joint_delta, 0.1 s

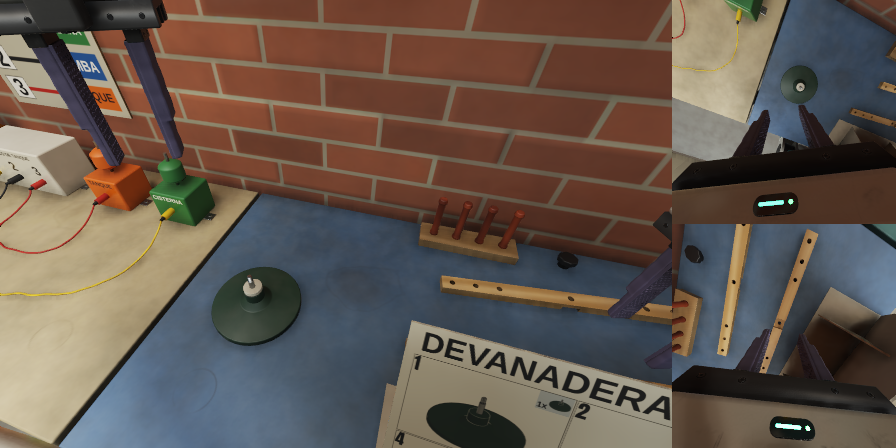R joints 120 55 -116 108 -74 85 -60, 431 -273 173, -1 0 -100, -95 -31 0, 52. L joints 130 62 -95 102 -64 115 -103, 381 330 345, 0 0 -100, 53 -85 0, 54. Torso joints 381. Base. Head 18 43. Camera 149 25 516, 70 22 -68, 30 -95 0

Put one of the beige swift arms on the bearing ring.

R451511473486451451572500 L500500499501500499501500 B500500500
